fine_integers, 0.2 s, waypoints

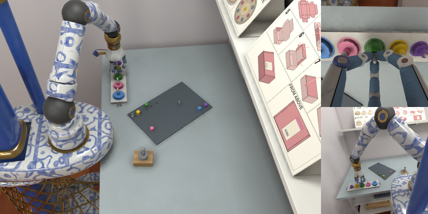R 254 429 63, 0 0 -100, 49 87 0, 8, tips 0 -12 146, 11 5 146, -10 6 146. Base. Camera 337 -819 1220, 7 65 -76, 99 -10 0
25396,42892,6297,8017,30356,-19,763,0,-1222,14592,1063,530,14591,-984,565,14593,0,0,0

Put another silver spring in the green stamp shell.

25400,42935,5982,8204,30333,42,0,0,-658,14319,424,80,14204,-385,232,14281,-35,1,-4
